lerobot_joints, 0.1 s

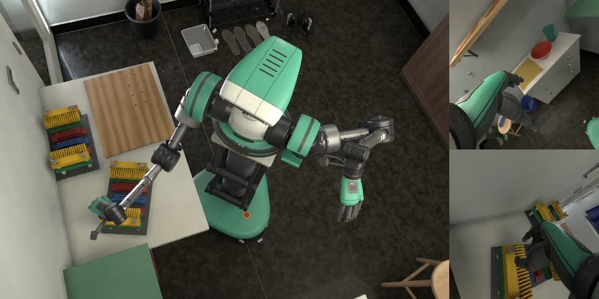R joints 48 7 0 71 -35 -115 79, 557 -377 200, 1 1 -100, -17 -99 -1, 25, tips 15 19 124, 15 75 126, 6 44 74, -10 40 66, -22 39 60. L joints 93 129 -34 140 108 -98 44, 198 401 482, 1 0 -100, -87 -50 -1, 96, tips 15 12 123, 21 -106 124, 4 -106 125, -13 -107 122, -28 -104 102. Torso joints 335. Base. Camera 758 139 1766, -40 -12 -91, -43 90 7
{"right_j1.pos": 48.2, "right_j2.pos": 6.9, "right_j3.pos": 0.0, "right_j4.pos": 70.7, "right_j5.pos": -35.2, "right_j6.pos": -114.8, "right_j7.pos": 79.2, "right_grip.pos": 26, "right_thumb_x.pos": 15.2, "right_thumb_y.pos": 18.9, "right_thumb_z.pos": 124.5, "right_index_x.pos": 15.4, "right_index_y.pos": 74.9, "right_index_z.pos": 125.9, "right_middle_x.pos": 6.3, "right_middle_y.pos": 43.6, "right_middle_z.pos": 74.1, "right_ring_x.pos": -9.8, "right_ring_y.pos": 40.4, "right_ring_z.pos": 65.8, "right_little_x.pos": -21.6, "right_little_y.pos": 39.0, "right_little_z.pos": 59.7, "left_j1.pos": 92.9, "left_j2.pos": 129.3, "left_j3.pos": -34.3, "left_j4.pos": 139.7, "left_j5.pos": 108.5, "left_j6.pos": -97.6, "left_j7.pos": 44.3, "left_grip.pos": 100, "left_thumb_x.pos": 15.1, "left_thumb_y.pos": 12.0, "left_thumb_z.pos": 123.1, "left_index_x.pos": 21.1, "left_index_y.pos": -105.7, "left_index_z.pos": 124.2, "left_middle_x.pos": 4.0, "left_middle_y.pos": -106.2, "left_middle_z.pos": 125.3, "left_ring_x.pos": -12.5, "left_ring_y.pos": -106.9, "left_ring_z.pos": 121.5, "left_little_x.pos": -28.1, "left_little_y.pos": -104.4, "left_little_z.pos": 102.2, "t1.pos": 334.6, "forward.pos": 0.0, "left.pos": 0.0, "turn_left.pos": 0.0}

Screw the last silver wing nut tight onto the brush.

{"right_j1.pos": 47.5, "right_j2.pos": -3.5, "right_j3.pos": 9.1, "right_j4.pos": 78.9, "right_j5.pos": -51.9, "right_j6.pos": -115.6, "right_j7.pos": 69.3, "right_grip.pos": 26, "right_thumb_x.pos": 15.7, "right_thumb_y.pos": 19.0, "right_thumb_z.pos": 124.6, "right_index_x.pos": 15.4, "right_index_y.pos": 74.6, "right_index_z.pos": 125.9, "right_middle_x.pos": 6.3, "right_middle_y.pos": 43.7, "right_middle_z.pos": 73.5, "right_ring_x.pos": -9.8, "right_ring_y.pos": 40.4, "right_ring_z.pos": 65.9, "right_little_x.pos": -21.2, "right_little_y.pos": 39.5, "right_little_z.pos": 59.8, "left_j1.pos": 92.9, "left_j2.pos": 129.3, "left_j3.pos": -34.2, "left_j4.pos": 139.6, "left_j5.pos": 108.5, "left_j6.pos": -97.6, "left_j7.pos": 44.3, "left_grip.pos": 100, "left_thumb_x.pos": 15.1, "left_thumb_y.pos": 12.0, "left_thumb_z.pos": 123.1, "left_index_x.pos": 21.1, "left_index_y.pos": -105.7, "left_index_z.pos": 124.2, "left_middle_x.pos": 4.0, "left_middle_y.pos": -106.2, "left_middle_z.pos": 125.3, "left_ring_x.pos": -12.5, "left_ring_y.pos": -106.9, "left_ring_z.pos": 121.5, "left_little_x.pos": -28.1, "left_little_y.pos": -104.4, "left_little_z.pos": 102.2, "t1.pos": 334.2, "forward.pos": 0.0, "left.pos": 0.0, "turn_left.pos": 0.0}
